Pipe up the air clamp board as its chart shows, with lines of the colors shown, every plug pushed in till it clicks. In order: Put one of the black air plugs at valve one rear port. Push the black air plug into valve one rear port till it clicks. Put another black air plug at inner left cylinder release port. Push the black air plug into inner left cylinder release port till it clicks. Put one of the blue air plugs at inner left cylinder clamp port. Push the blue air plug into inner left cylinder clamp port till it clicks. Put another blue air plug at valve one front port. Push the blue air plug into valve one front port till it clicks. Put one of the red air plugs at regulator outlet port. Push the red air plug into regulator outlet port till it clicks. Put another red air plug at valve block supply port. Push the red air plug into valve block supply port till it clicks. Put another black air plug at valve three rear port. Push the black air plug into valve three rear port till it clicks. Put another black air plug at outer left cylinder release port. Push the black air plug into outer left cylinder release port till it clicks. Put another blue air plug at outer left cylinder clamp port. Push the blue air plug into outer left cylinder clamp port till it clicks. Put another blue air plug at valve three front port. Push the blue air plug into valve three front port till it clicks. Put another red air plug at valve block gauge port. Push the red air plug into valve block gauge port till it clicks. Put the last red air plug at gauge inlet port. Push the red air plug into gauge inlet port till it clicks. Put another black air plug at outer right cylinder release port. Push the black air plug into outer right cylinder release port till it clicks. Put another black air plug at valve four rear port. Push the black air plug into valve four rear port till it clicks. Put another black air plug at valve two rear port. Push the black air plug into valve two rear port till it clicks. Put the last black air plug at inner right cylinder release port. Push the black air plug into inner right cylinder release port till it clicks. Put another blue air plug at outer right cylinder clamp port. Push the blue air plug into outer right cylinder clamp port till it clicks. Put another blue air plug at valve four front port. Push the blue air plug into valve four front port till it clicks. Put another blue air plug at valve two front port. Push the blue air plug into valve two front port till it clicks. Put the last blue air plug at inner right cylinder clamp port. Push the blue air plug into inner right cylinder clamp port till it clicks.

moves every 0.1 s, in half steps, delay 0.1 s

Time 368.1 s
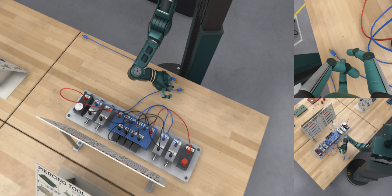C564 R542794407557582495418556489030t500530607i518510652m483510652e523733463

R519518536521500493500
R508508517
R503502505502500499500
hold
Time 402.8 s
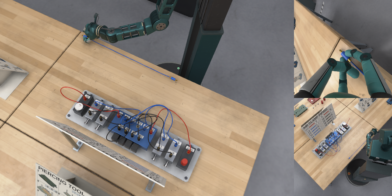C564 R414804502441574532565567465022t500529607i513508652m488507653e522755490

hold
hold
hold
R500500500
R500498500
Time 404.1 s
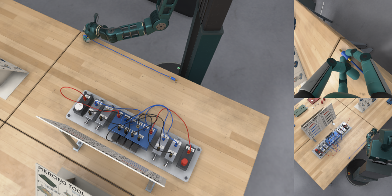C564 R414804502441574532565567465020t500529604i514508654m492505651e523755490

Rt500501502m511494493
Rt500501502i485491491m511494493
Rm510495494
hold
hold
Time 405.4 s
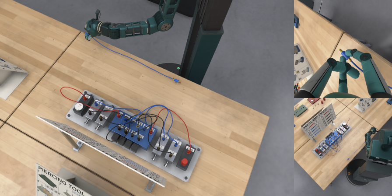C564 R422788491445579526567561458020t500530607i514508654m492505651e529756490

R547458397472502480500
R546462392470500479500
R546466392471500478500
R546470392471500476500
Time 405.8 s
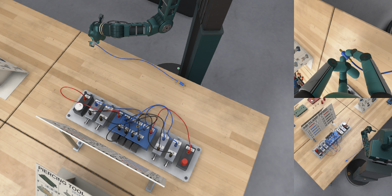C564 R433780468457590509575541448020t500530606i514508653m492505651e526755485

R547470390469500475500
R547472390469502475500
R547474390469502475500
R549476391469502475500
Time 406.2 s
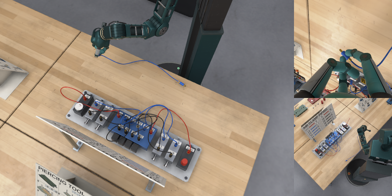C564 R444775445473596489579516441020t500530606i514508653m492505651e519753477

R549476391469502475500
R549476391470502473500
R550476391472502474500
R550480391472502472500
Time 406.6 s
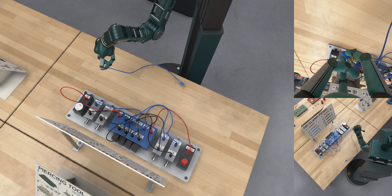C564 R455770421490595469579489440020t500530607i514508653m492505651e514749468

R550482391472502472500
R552484392474504472500
R556486393475504470500
R558490394477506469500
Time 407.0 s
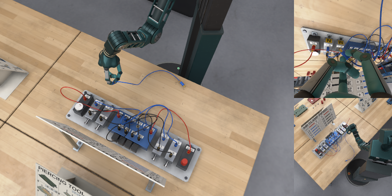C564 R467766397508587452573462443020t500530606i514508653m492505651e511744458

R560496396480508468500
R563504397482508466500
R565514400485510465500
R565532406487512463500
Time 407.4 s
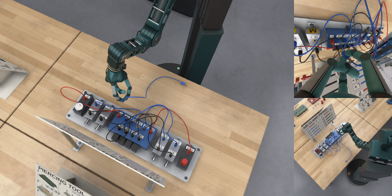C564 R482767375525577441557439445020t500530607i514508653m492505651e510739450

R563550414491514464500
R554570432493512471500
R538578452496510478500
R521568475497506487500
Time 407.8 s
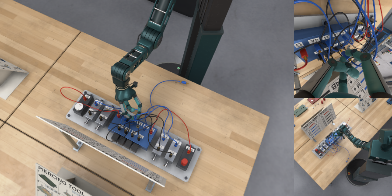C564 R494780360536567435538426444020t500530606i514508653m492505651e512736444

R507546489499504496500
R501524498
hold
hold
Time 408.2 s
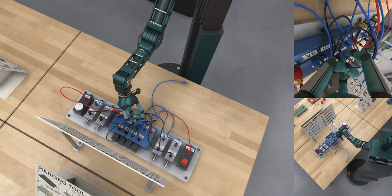C564 R495786358537566434535425444020t500530606i514508653m492505651e512736444

hold
hold
R498508501499498498500
R496514501497496495500
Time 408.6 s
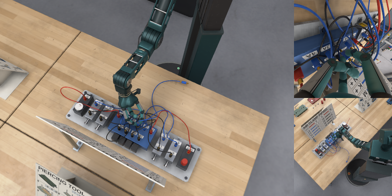C564 R495786358537566434535425445020t500530607i514508653m492505651e512736444

R496514499
R498514499
R500514500
R500514500
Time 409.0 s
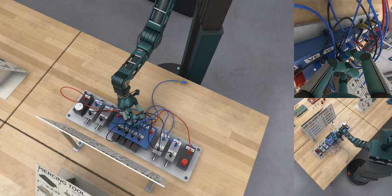C564 R495789358539564434535423446021t500530606i514508653m492505651e511735444

hold
hold
hold
R500506500
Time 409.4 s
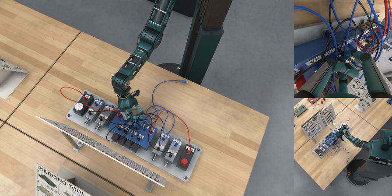C564 R495790358539564434535423446020t500530607i514508653m492505651e511735444

R500510500
R500512500
R500512500
R500510500
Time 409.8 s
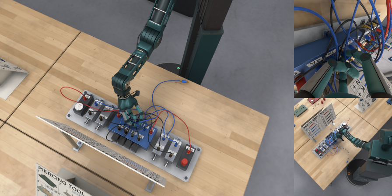C564 R495791358539564434535423446020t500530606i514508653m492505651e511735444

hold
hold
hold
Ri503502500m493504499
Ri504503500
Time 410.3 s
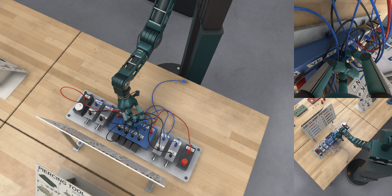C564 R495791358539564434535423446022t500530606i514508653m491505650e511735444

Ri505503500m492504499
Ri503502501m491505500
Rt500499498i500500501m495503502
Ri499499500m499501503
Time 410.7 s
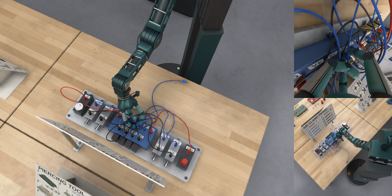C564 R495792358539564434535424446032t500529606i519511654m481511650e511735444

Rt500499498
Rm502499501
Ri499500499
Rt500500501
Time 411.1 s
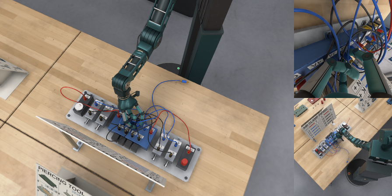C564 R495792358539564434535424446030t500529605i517510653m482510652e511735444

Rt500501501
Rt500501502
R500498500
R501488498506500502500t500500501
R502476494513498506500
R502472492515498506500
R504474493515498506500
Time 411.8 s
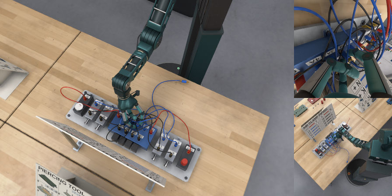C564 R495789358538569438537428442030t500529606i517510653m483510652e511732440

R503482497
hold
hold
hold
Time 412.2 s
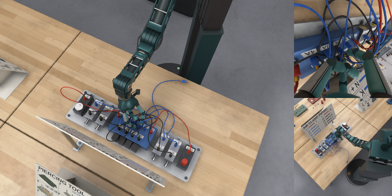C564 R495786357537573442539432438030t500529606i517510653m483510652e511731438

Ri489494497m510494498
hold
Ri489494497m510494497
Ri490494497m510494497
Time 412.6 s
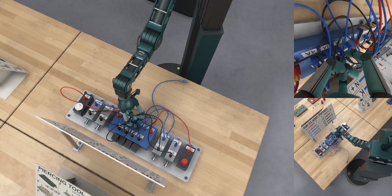C564 R495786357537573442539431438020t500529606i511506652m488507652e511731438

Ri489494496
Ri488493495m509495496
Ri489494495
Rm512493493
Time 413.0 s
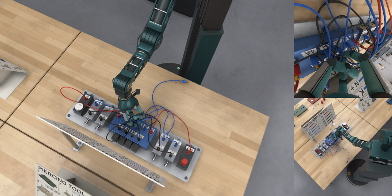C564 R495786357537573442539431439018t500529606i509505653m489506653e511731438

Rt500500498m516491490
Rt500500497
hold
Rm514492492
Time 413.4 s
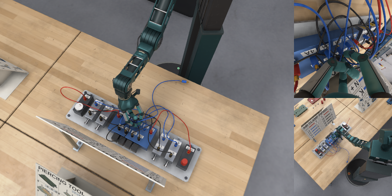C564 R495786357537573442539431439017t500529604i509505653m490506652e511731438

Rt500500501
R503504505m513493492
R506506508
R506510508
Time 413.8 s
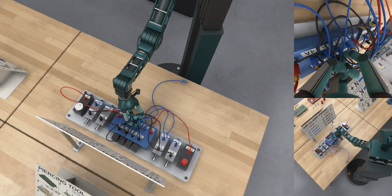C564 R496786357537573442539431439017t500529605i509505653m491505652e511731439

R505514505
R503520503
R501524502
R501528504
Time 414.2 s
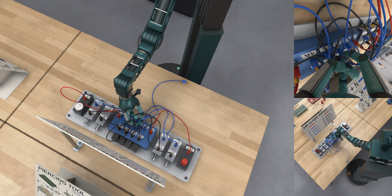C564 R496786357537572441539431439016t500529605i509505653m492505651e511731439

R501530504
R503530505
hold
R502528507506500500500
